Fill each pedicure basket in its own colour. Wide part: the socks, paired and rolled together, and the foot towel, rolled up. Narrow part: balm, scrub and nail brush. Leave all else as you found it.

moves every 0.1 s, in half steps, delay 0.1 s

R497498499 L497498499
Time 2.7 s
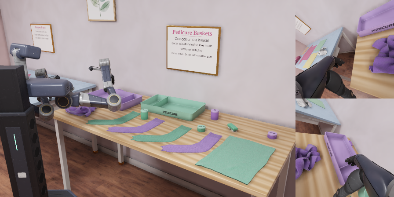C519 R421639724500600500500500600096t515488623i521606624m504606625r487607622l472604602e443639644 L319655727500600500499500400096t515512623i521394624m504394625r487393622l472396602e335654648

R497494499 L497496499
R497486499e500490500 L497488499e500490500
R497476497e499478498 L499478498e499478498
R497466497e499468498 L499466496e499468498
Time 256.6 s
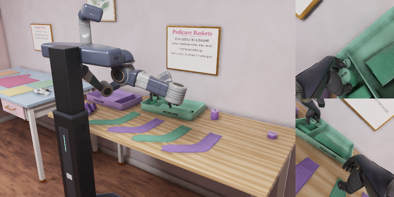C519 R536649656500600500561500579039t515520624i521574626m504574625r488574622l472576609e530597555 L509669747500600499439499420047t515484624i521423625m504421625r488428622l472427609e423630690

hold
hold
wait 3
L497500499
L497504499
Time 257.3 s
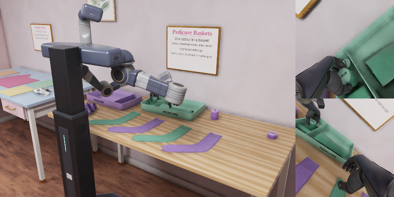C519 R536649656500600500561500579039t515520624i521574626m504574625r488574622l472576609e530597555 L509670747500600500439499420047t515484624i521423625m504421625r488428622l472427609e423630690

L497508499
L497508499
L497506499501500497500
L497506499
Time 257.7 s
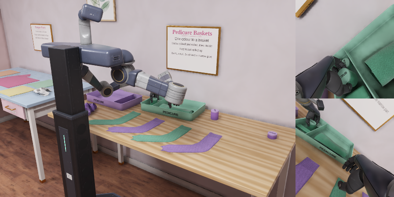C519 R536649656500600500561500579039t515520624i521574626m504574625r488574622l472576609e530597555 L509672747500600500439500420047t515484624i521423625m504421625r488428622l472427609e423630690

L496506499
L496508499
hold
L497498499
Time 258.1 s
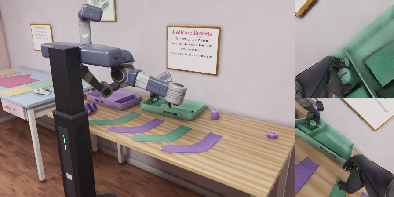C519 R536649655500600500561500579039t515520624i521574626m504574625r488574622l472576609e530597555 L509672747501600500439501420047t515484624i521423625m504421625r488428622l472427609e423631690

L496498499
hold
hold
hold
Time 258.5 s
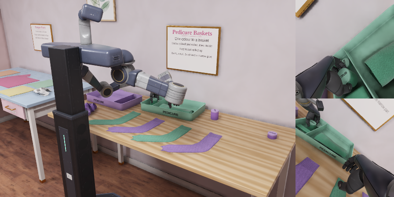C519 R536649656500600500561500579039t515520624i521574626m504574625r488574622l472576609e530597555 L509672747501600500439500420047t515484624i521423625m504421625r488428622l472427609e423631690

hold
Lt500486498i499508499m501506499r500501500
L496498499499500503500t500496500i500502500m500502500r500501500
Lt500501500i500499500m500499500r500499500l500499500
L497498499500500500500t500502500i500498500m500498500r500497500l500497500
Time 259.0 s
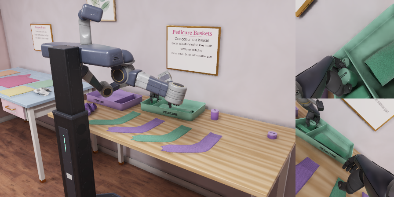C519 R536649656500600500561500579039t515520624i521574626m504574625r488574622l472576609e530597555 L509672747499600500439499420048t515485624i521423625m504421626r488428622l472427609e423631690

Lt500503500i500496500m500496500r500496500l500496500
Lt500505500i500495500m500495500r500494500l500494500
Li500496500m500497500r500490500l501492500
Lt500502500m500499500
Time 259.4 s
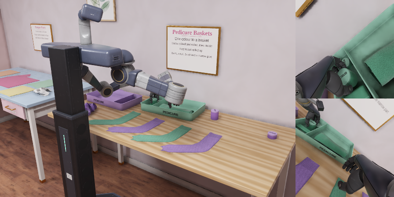C519 R536649656500600500561500579039t515520624i521574626m504574625r488574622l472576609e530597555 L509672747500600500439500420057t515489624i521418625m504416626r488423622l472422609e423631690

Ll501496500
Ll500497500
hold
L498488501
L498474501
